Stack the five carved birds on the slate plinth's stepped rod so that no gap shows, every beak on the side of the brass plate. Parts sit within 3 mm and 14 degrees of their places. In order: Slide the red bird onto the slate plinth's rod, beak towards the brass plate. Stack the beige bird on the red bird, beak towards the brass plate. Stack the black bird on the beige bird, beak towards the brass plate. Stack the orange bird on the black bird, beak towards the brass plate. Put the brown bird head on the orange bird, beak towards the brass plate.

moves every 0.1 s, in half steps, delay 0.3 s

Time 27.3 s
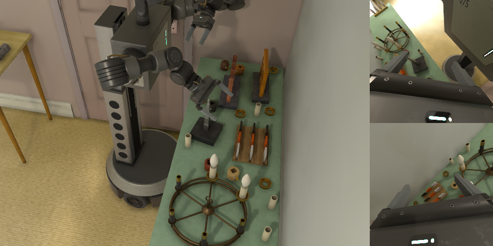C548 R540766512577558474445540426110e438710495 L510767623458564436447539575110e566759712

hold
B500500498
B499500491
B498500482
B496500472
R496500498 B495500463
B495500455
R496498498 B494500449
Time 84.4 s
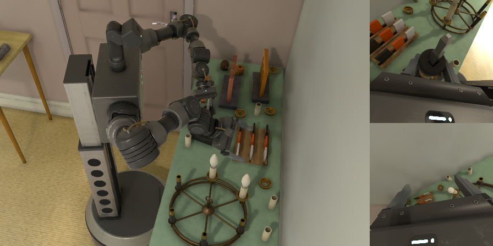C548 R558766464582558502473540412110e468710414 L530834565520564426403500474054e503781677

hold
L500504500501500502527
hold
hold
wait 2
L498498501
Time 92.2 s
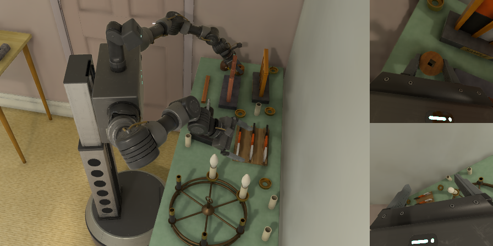C548 R558766464582558502473540412110e468710414 L586863692564577500500500400054e483786693

L500440500
L498414497
L499392494
L498384492e487440513
L496382489
L494382485500502500500
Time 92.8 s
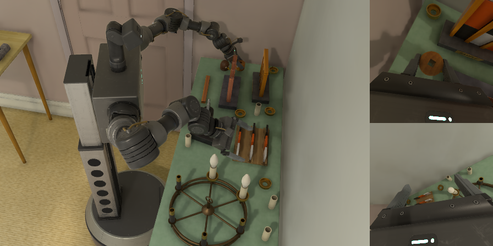C548 R558766464582558502473540412110e468710414 L586849692564577501501500400054e481778696

L491384477500508500500
L489386469500518500500
L485388460500528500500
L480392451498536501500
L476400440498540501500
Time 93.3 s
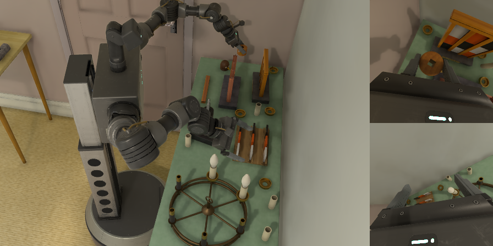C548 R558766464582558502473540412110e468710414 L584819688564576498497500400054e478764698

L471410427500542500500
L464424412500542500500
L458438402500542500500e499464494
L456454394499542503500e505474492
L452466387499544503500e508484493
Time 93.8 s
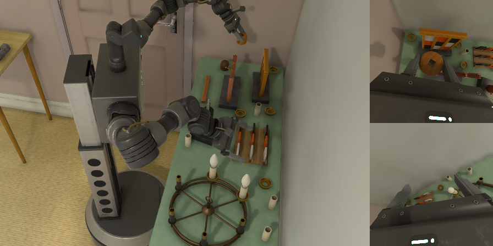C548 R558766464582558502473540412110e468710414 L578793673561576478465500406054e477754697

L451478385500542500500e509488492
L450488388500542500500
L449494386498542501500
L449500386498542501500
L448508384498544501500
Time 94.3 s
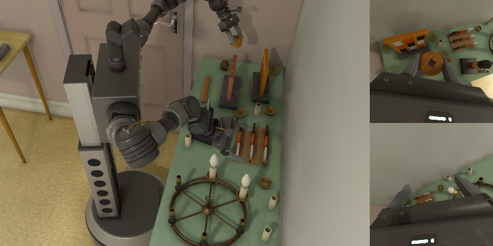C548 R558766464581558502473540412110e468710414 L566784645549577458434501425054e479749695

L446512385498544501500
L447516387498542501500
L446518385498542501500
L445522388498542501500e544498465
L447524392500542500500
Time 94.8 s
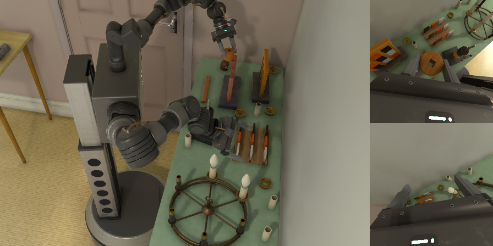C548 R558766464582558502473540412110e468710414 L553785617530577443411500454054e486750691

L447526392500542500500
L447528394498542501500
L449530398498536501500
L453530400500528500500
L462524416500518500500
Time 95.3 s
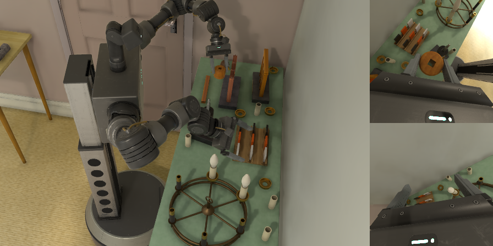C548 R558766464582558501473540412110e468710414 L540791588507577437401500489054e499750680

L469518437
L481512460
L490504483
hold
hold
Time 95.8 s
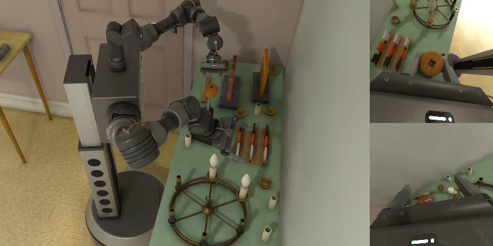C548 R558766464582558502473540412110e468710414 L530797566495577436400500508054e510753668

hold
hold
hold
L501516502500502500500
L499532503
L499542503
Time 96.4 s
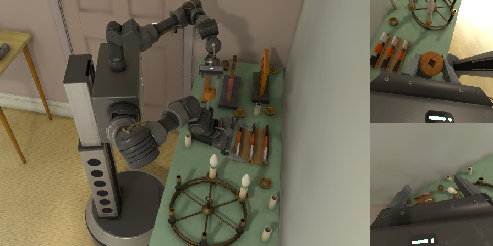C548 R558766464582558502473540412110e468710414 L529798565495577436400500507054e510753667

L500542500
L500538500
L499532498e502516503
L500532500e501518502
L500538500e502522503
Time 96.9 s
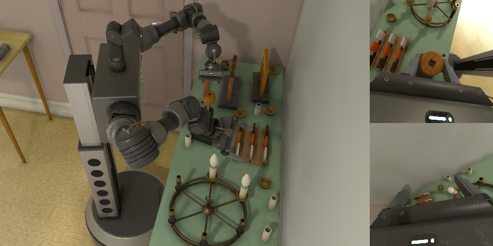C548 R558766464582558502473540412110e468710414 L530807566494577436400500508054e511759668

L500542500e501526502
L500538500e501522502
L500530500
L500520500
L500510500
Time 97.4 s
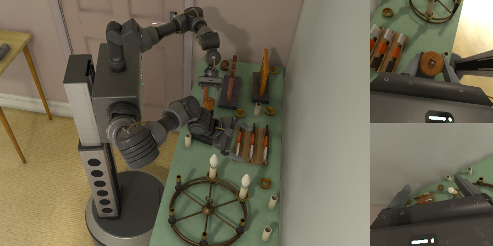C548 R558766464582558502473540412110e468710414 L529817566495577436400500508054e511765668

hold
hold
L500504500500500500527
hold
hold
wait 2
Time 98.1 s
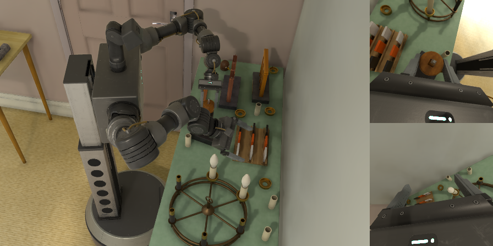C548 R558766464582558502473540412110e468710414 L529819566494577436400500508054e511766668

hold
L501490509
L502476520
L506460541
L508446565500498500500
